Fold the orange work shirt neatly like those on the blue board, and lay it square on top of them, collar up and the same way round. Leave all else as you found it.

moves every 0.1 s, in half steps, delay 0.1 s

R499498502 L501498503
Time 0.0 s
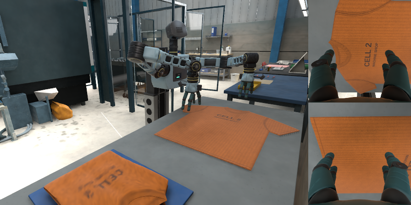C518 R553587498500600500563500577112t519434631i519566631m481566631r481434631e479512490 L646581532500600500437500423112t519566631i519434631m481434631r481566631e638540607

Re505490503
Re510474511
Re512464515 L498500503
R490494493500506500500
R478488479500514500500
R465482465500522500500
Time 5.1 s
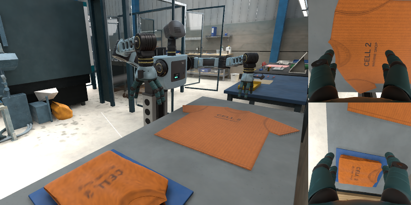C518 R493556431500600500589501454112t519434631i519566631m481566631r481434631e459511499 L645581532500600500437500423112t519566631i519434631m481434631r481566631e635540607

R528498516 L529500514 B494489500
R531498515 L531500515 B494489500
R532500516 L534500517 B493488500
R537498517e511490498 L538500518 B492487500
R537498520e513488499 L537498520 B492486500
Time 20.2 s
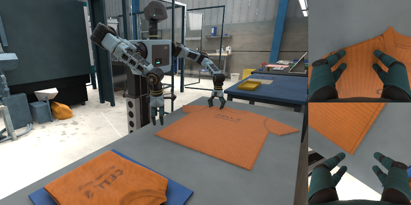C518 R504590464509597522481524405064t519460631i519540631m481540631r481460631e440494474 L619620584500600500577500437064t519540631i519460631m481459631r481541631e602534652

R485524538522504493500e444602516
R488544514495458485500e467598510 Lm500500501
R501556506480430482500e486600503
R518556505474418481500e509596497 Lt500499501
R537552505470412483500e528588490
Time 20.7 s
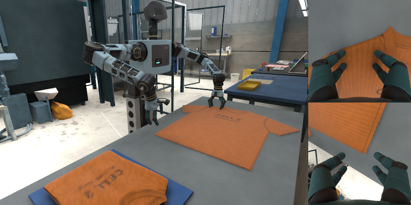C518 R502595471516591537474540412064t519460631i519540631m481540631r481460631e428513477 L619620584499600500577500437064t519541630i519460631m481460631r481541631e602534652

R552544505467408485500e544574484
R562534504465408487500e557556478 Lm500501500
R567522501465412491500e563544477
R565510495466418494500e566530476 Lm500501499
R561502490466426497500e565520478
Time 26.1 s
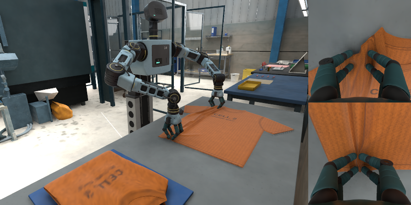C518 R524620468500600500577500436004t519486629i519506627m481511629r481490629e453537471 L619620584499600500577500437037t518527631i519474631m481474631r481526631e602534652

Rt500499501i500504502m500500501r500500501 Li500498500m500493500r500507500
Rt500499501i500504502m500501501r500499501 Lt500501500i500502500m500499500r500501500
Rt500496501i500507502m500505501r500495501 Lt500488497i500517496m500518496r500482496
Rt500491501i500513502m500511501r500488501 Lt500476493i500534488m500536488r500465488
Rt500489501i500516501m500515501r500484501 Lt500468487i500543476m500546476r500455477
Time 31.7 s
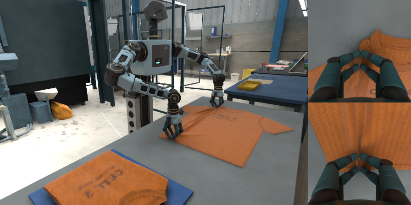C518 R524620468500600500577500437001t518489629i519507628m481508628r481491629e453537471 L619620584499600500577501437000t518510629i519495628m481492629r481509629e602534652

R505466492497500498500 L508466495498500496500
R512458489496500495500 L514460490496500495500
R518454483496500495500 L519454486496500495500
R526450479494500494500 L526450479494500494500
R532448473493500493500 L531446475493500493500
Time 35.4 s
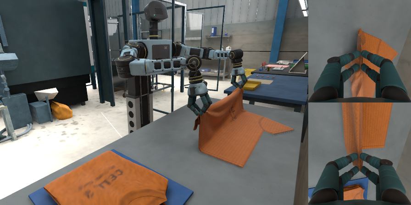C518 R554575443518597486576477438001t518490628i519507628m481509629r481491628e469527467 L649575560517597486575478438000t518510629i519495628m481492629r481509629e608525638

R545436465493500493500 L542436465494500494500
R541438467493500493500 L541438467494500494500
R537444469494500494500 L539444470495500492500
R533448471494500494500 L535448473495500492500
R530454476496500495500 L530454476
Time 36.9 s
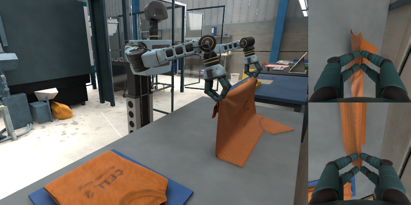C518 R568556431524595480574469440001t518490628i519507628m481509629r481492628e484520468 L664556548524595480574469440000t518510629i519495627m481492629r481509629e610517623

hold
hold
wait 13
Le500518486
Re504492501 Le498528484
Le494544480
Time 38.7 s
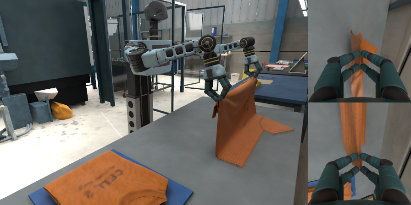C518 R568556431524595480574469440001t518490628i519507628m481509629r481492628e484520468 L664556548524595480573469439000t518510629i519495627m481492629r481509629e610518623

Le493548474
R495500504 L495500504e492546476
R490504508 L492506509e492538490
R485510512 L484512513
R480514516498502499500 L481516518499500497500
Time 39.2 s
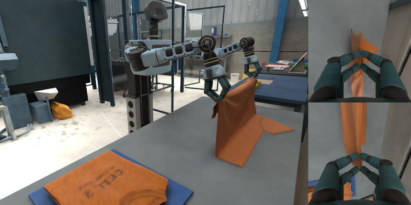C518 R567557431524595480574469440001t518490628i519507628m481509629r481492628e483519468 L663556548523595480573469439000t518510629i519495627m481492629r481509629e609526620

R476518518 L478518519
R474520521499500497500 L475520520499500497500
R473522523499500497500 L474522521498500499500
R471526522499500497500 L470524524497500498500
R470526524498500496500 L469528525
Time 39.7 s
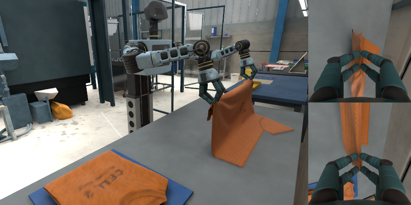C518 R563561435525594479573467440001t518490628i519507628m481509629r481492628e476522467 L659560552525595480573468440000t518510629i519495627m481492629r481509629e608531626

R469528525 L468530527497500498500
R468530527498500496500 L468530527
R465532527 L468532527498500496500
R465534527 L465534527
R464536529499500497500 L464536529498500496500
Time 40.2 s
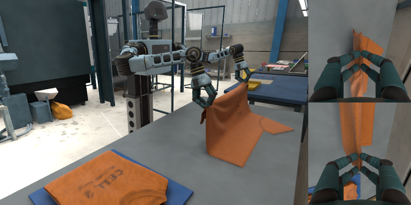C518 R557567440527594477572465441001t518490628i519507628m481509629r481492628e468524466 L653567557527594478572465441000t518510629i519495627m481492629r481509629e606534636

R463538531498500496500 L463538531
R461540530 L463540531497500498500
R461542530497500498500 L461542530
R461544530 L461542530497500498500
R461544530498500496500 L462544533
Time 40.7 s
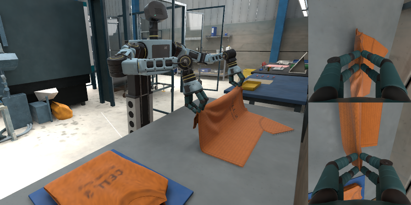C518 R550575445529592476571462441001t518490628i519507628m481509629r481492628e458526467 L646575563529593476572462441000t518510629i519495627m481492629r481509629e603536646

R460546531498500496500 L462546533498500496500
R460546531498500496500 L461546534
R461546534498500496500 L459548533498500496500
R462546533498500496500 L460548531497500498500
R460548531 L460548531497500498500
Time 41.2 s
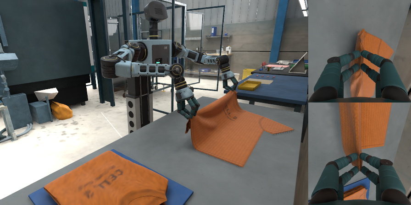C518 R542585452532591474570459442001t518490628i519507628m481509629r481492628e449527469 L638584569532591475571459442000t518510629i519495627m481492629r481509629e599535656

R460550531498498496500 L460548531497500498500
R460550531 L462548533498500496500
R462548533498500496500 L462548533498500496500
R463548531498500496500 L463550531
R464548529498500496500 L464550529497500498500
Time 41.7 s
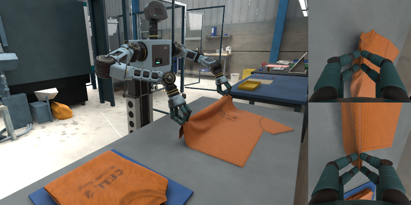C518 R535595458534590472570456443001t518490628i519507628m481509629r481492628e442527471 L631594575534590473570456443000t518510629i519495627m481493629r481509629e595533663

R464548529498500496500 L464548529497500498500
R464548529498500496500 L464548529497502498500
R464544529498500496500 L464544529498502496500
R464544529498500496500 L464544529498500496500
R465542527497500498500 L465542527498500496500
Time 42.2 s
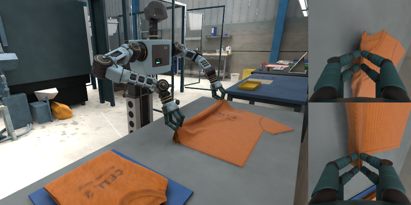C518 R528604463536589471568454444001t518490628i519507628m481509629r481492628e438527473 L624604581536589471568454444000t518510629i519495627m481493629r481509629e593531668

R465540527497500498500 L465538527497500498500
R466538526498500496500 L466536526497500498500
R468534527496500495500 L468536527498500496500
R468532527 L466534526498500496500
R468530527498500496500 L469530525498500496500
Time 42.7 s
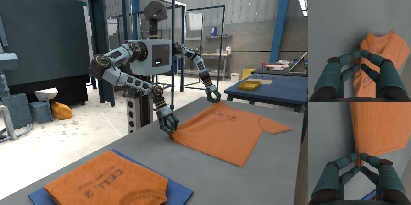C518 R522612468538587469567451445001t518490628i519507628m481509629r481492628e435528475 L618612586538587469567451445000t518510629i519495627m481493629r481509629e591530671

R470524524498500496500 L470524524497500498500
R471518522 L471518519497500498500e483508515
R474514521 L459512493494506498500e457550522
R475510520498500499500 L463510495e411590537
R475508520497500498500 L477508521497500498500e365604550
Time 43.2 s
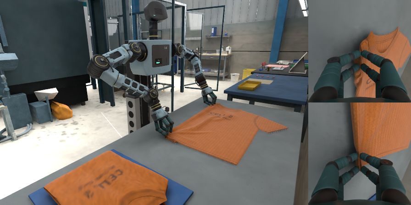C518 R516617473540586468566449446001t518490628i519507628m481509629r481492628e432528476 L611616587538586466565449445000t518510629i519495627m481493629r481509629e588531673

R475506520 L489506546501494496500e331606547
R479504517 L495506554503492495500e339586531
R485502512 L495504540e387558512
hold
hold
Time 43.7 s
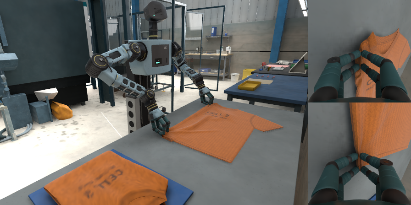C518 R512618476541585466566447446001t518490628i519507628m481509629r481492628e431527477 L608617593540585466566448446000t518510629i519495627m481493629r481509629e561550681

hold
hold
hold
hold
hold
hold
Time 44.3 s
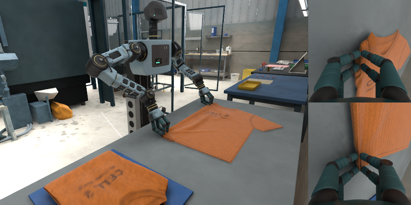C518 R512618476541585467566447446001t518490628i519507628m481509629r481492628e431526477 L608618594540585466566448446000t518510629i519495627m481493629r481509629e558551681

R499498502i500466474r500534474 Li500532475r500463471
Rt500518491i500473482m500471481r500527482 L499498502t500481489i500525483m500528481r500470480
R498496503t500505498i500491496m500490495r500509496 L498496503t500494497i500506497m500509495r500489494
R495494504t500491502i500510502m500509501r500490502 L497494505t500507501i500488503m500491502r500507501
R494492506t500489503i500514503m500512502r500487503 L494494506t500511502i500483504m500486503r500512502
R491492506t500488502i500515502m500513502r500486502 L492494505t500511503i500483504m500485503r500512502
R491494506t500492501i500512501m500511501r500489501 L491494506t500509501i500488502m500488501r500511501
R490494508t500495500 L490492508e482500505
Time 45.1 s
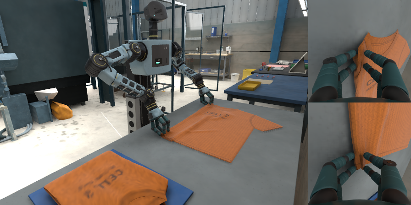C518 R512617477541585467566447446023t518480631i519519631m481519631r481481631e430525477 L608617594540585466566447446022t518520631i519482631m481482631r481518631e558550681

R489494510502500501500t500496500i500505500m500505500r500495500 L489492510502500501500t500505500i500494500m500494500r500506500
R489492510t500495500i500506500m500506500r500494500 L488492511503500502500t500505500i500495500m500495500r500505500
R488492511504500505500t500495500 L485494512504500505500t500505500i500495500m500495500r500505500
R485492512506500509500t500495500i500505500m500505500r500494500 L485492512507500507500t500505500i500495500m500495500r500505500
R484490513510500511500t500496500i500504500m500504500 L484492513508500510500t500505500i500495500m500495500r500506500
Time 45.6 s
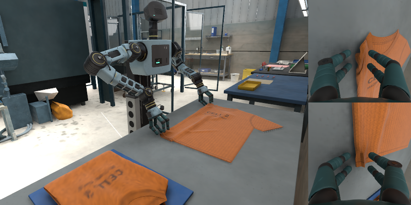C518 R510616478540586467566448446041t518471631i519529631m481529631r481472631e429524478 L605615596539586467566449445040t518528631i519472631m481472631r481528631e556550682

R483488515511500512500t500495500i500506500m500506500r500494500 L484488513510500514500t500505500i500495500m500495500r500505500
R484482513512500515500t500495500i500505500m500505500r500495500 L484482513512500515500t500505500i500494500m500494500r500506500
R485476512512500518500t500495500i500506500m500506500r500495500 L485476512515500517500t500505500i500494500m500495500r500505500
R489468510516500520500t500496500r500496500 L489468510517500521500t500504500m500495500r500505500
R494458506519500522500 L494458506518500524500m500497500r500503500
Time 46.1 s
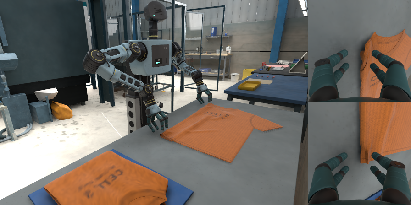C518 R506613481532591474570459442055t518464631i519535631m481535631r481465631e427521478 L602613599532591474570459442055t518535631i519465631m481465631r481535631e559547683

R500450500521500526500 L500450500520500525500
R505446496521500526500 L505446496521500526500
R506458499516500520500 L505458496516500520500
R504476501510500511500 L504474498
R502490501 L500490500504500505500
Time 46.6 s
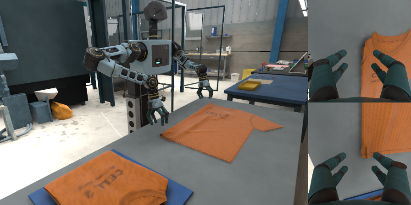C518 R506605481518597485575477438060t518462631i519538631m481538631r481462631e428519478 L602605599518597485575477438059t518538631i519463631m481462631r481538631e571545679

L499496502
hold
hold
B504500500
B515500500
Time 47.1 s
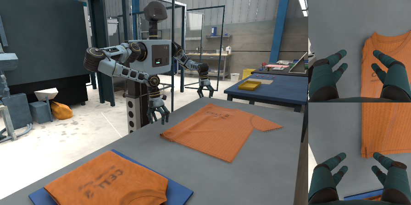C518 R506603481515598488576481438060t518462631i519538631m481538631r481462631e429519477 L602603599514598488576481438059t518538631i519463631m481462631r481538631e573545679

L500500500 B529500500
B541500500
B546500500
B545500500
B537500500
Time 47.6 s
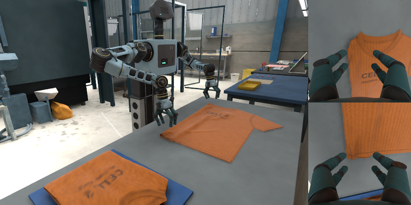C518 R518603471515598488576481438060t518462631i519538631m481538631r481462631e441519467 L614603589514598488576481438059t518538631i519463631m481462631r481538631e585545669

B523500500
hold
hold
hold
hold
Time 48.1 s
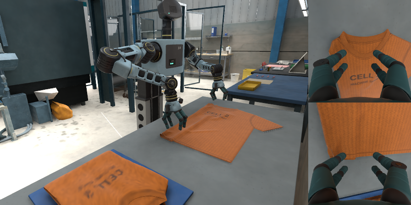C518 R526603465515598488576481438060t518462631i519538631m481538631r481462631e448518461 L622603582514598488576481438059t518538631i519463631m481462631r481538631e592544662

hold
hold
hold
hold
hold
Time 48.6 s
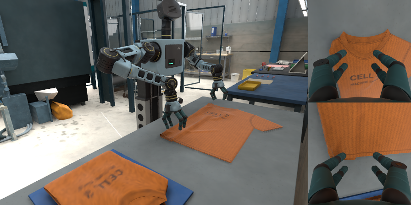C518 R527603464514598488576481438060t518462631i519538631m481538631r481462631e449519461 L622603582514598488576481438059t518538631i519463631m481462631r481538631e593545662

L499498502
R500498500e497506501 Le503508499
Re493512503 L500498500e504518501
Re492518505 Le504528501
Re490524505 Le504534501
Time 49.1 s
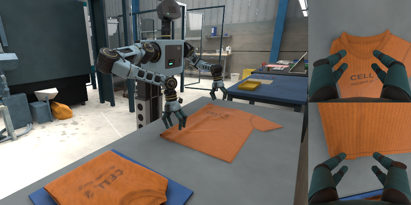C518 R526603465515598488576481438060t518462631i519538631m481538631r481462631e449520461 L622603582514598488576481438059t518538631i519463631m481462631r481538631e593546662

R499498502e488528507 Le506538502
Re488530507 Le507542500
Re490530508 Le507542500
R499500502e491528506 L499500502e506540499
Re492524505 Le506532499
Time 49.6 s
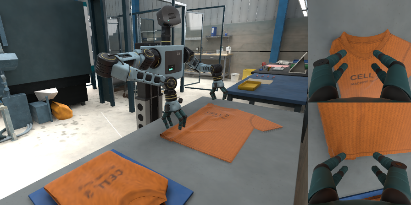C518 R526603465515598488576481438060t518462631i519538631m481538631r481462631e446525462 L622602582514598488576481438059t518538631i519463631m481462631r481538631e594553662

R499502502
hold
hold
hold
hold
R509498494502500501500t500499500i500501500m500501500r500499500 L509502489t500501500i500498500m500499500r500502500
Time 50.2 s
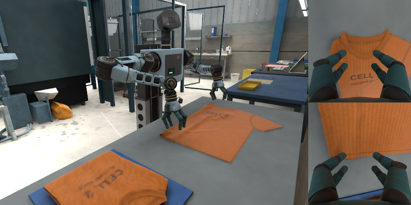C518 R526603465515598488576481438060t518462631i519538631m481538631r481462631e445528463 L622603582514598488576481438059t518538631i519463631m481462631r481538631e595557662

R522498485i500502500m500502500r500498500 L520502480502500501500t500502500m500498500
R534498474502500504500t500499500 L534502470502500504500
R542500468504500505500t500499500 L544502466504500505500
R548502462506500506500 L550504461504500505500
R553504458506500506500 L553504458504500505500
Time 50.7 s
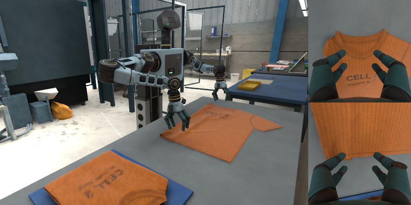C518 R531603461513599489576483437062t518461631i519539631m481539631r481461631e450532460 L627603578513599490576484437062t518540631i519461631m481461631r481539631e602554658

R560504456506500506500 L557504453506500506500
R564504453506500506500 L560504448505500508500
R566506450505500508500 L562506445506500509500
R567510448506500509500 L563508443506500509500
R567512448506500509500 L563510443507500507500
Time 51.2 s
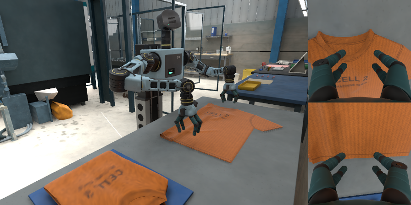C518 R543604452508600494577490437063t518460631i519540631m481540631r481460631e462541455 L638604569507600494577490437063t518540631i519461631m481461631r481539631e610563644

R566514450506500509500 L562514445506500506500
R561518454 L559516450506500506500
R556520458504500505500 L554520454504500505500
R547526464 L547526461503500502500
R542530468501500503500 L539530466502500501500
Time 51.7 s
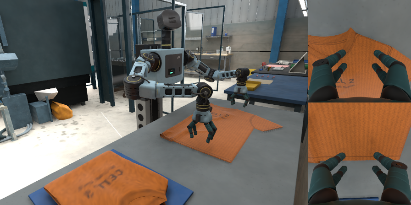C518 R556607442501600499577498436063t518460631i519540631m481540631r481460631e479549452 L651608558501600499577499437063t518540631i519461631m481461631r481539631e616567626

R535532473 L533532471
R528530480 L526530479
R518522488 L518522488
hold
R501504498500500500500
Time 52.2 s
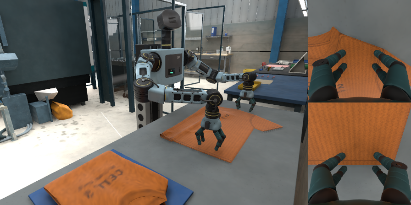C518 R563614436500600500577500437063t518460631i519540631m481540631r481460631e488552453 L658614552500600500577500436063t518540631i519461631m481460631r481539631e618568617

hold
L499500502500500500500
R499498502
hold
R499498502
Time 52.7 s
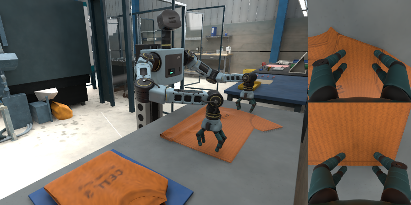C518 R564614436500600500577500437063t518460631i519540631m481540631r481460631e489552453 L658614551500600500577500436063t518540631i519461631m481460631r481539631e618568616

R499504502 L497504501
R498514503 L497514501e496512495
R498524503 L497522501
R498526503 L497526501
R499522502 L497524501
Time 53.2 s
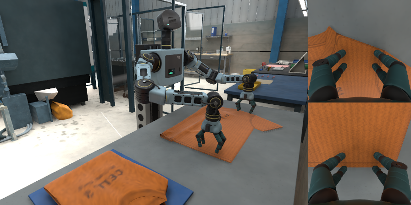C518 R563617436500600500577500436063t518460631i519540631m481540631r481460631e489553453 L658617551500600500577500436063t518540631i519461631m481460631r481539631e617569616

R499518502 L496520502
R499514502 L498514503
R499510502 L499510502
R499506502
Li500499500
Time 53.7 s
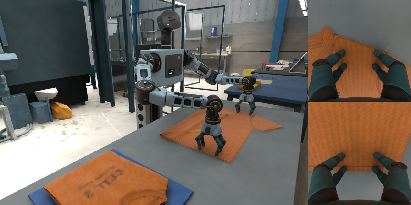C518 R564620436500600500577500436063t518460631i519540631m481540631r481460631e490555454 L658620551500600500577500436063t518540631i519461631m481461631r481540631e617570616

R499504502
Lm500499500
Lr500501500
Rt500499500r500499500 Li500498500
Rt500501500i500499500m500499500r500501500 Lt500499500i500501500m500501500r500499500
R496504502t500507500i500490500m500490500r500510500 L496504502t500493499i500511499m500511499r500489499
Rt500514498i500479497m500479497r500521497 L495504504t500484498i500524496m500524496r500476496
R495504504t500525495i500464490m500463490r500536490 L495504504t500474494i500539488m500539488r500461488
R495504504t500525493i500464487m500464487r500536487 L495504504t500475493i500535487m500535487r500465487
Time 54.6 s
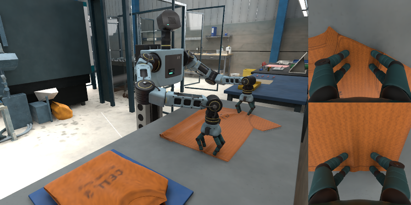C518 R563620436500600500577500437041t518470630i519527630m481527630r481473630e490555454 L658620552500600500577500436038t518529630i519475630m481474629r481526629e617570616

R494502506t500516496i500479493m500480493r500521493 L494502506t500485496i500518494m500518494r500482494
R492498505t500506500i500494500m500494500r500507500 Lt500495500i500503501m500504500r500495500
R491498506t500499502i500505504m500501502r500500502 L493500507t500503503i500494505m500498503r500502503
R494498506t500492503i500513506m500510504r500491504 L494500506t500509504i500486507m500489505r500510505
R494500506t500485503i500522506m500519505r500481504 L494500506t500517504i500477506m500480505r500520505
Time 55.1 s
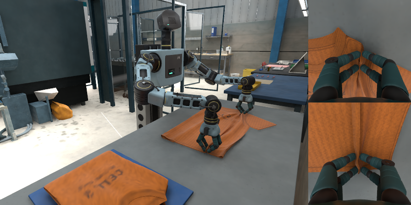C518 R562620437500600500577500437007t518485628i519509626m481510627r481490627e488555454 L657620552500600500577500436004t518514628i519493625m481491626r481510626e616570617

Rt500489503i500517504m500516504r500484504 L494500506t500511503i500482505m500484505r500516505
R494502506t500489502i500516502m500514502r500484502 L494502506t500511502i500483503m500484503r500516503
Rt500495501i500509501m500508501r500491501 Lt500504501m500491502r500509502
R495504504i500506501m500506501 L495506504i500492501m500493501r500507501
R495504504t500505499i500493499m500493499r500508499 L495506504t500499500i500497500m500498500r500502500
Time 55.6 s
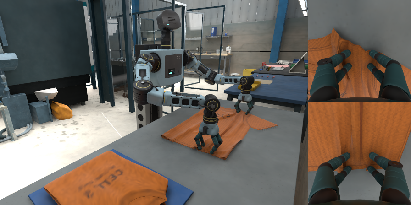C518 R561620438500600500577500436041t518471631i519529631m481528631r481471631e487555454 L656620553500600500577500436041t518529632i519472631m481472631r481528632e616570618

R494504506t500517496i500475493m500476493r500525493 L494506506t500487497i500519495m500519495r500481495
R494504506t500527490i500460482m500461482r500540482 L494506506t500475491i500537485m500537485r500463484
R494502506t500529486i500458475m500459476r500541475 L494504506t500469485i500546474m500545474r500454473
R494500506t500518492i500475486m500474486r500526485 L494502506t500475488i500534479m500534479r500465478
R494498506t500511497i500485494m500481492r500519492 L493498507t500485494i500521489m500523487r500475487
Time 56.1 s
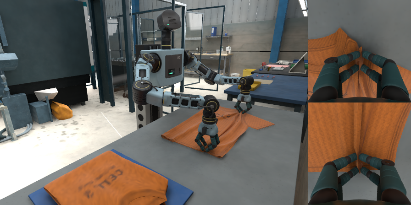C518 R561620439500600500577500436000t518489626i519506624m481509626r481491626e486555454 L655621554500600500577500436001t518512626i519494624m481492625r481509626e616571619

R494500506t500507499i500490497m500486495r500514495 Lt500489497i500515494m500518492r500481492
R494500506i500491497m500487495r500513495 L494500506i500514494m500517493r500482492
R494500506t500506499i500492498m500489496r500511496 Lt500487495i500518491m500520490r500479489
R492500505i500493498 L494502506i500518491
Rt500508497i500489495m500486494r500515494 L494502506t500484493i500521489m500523487r500476486
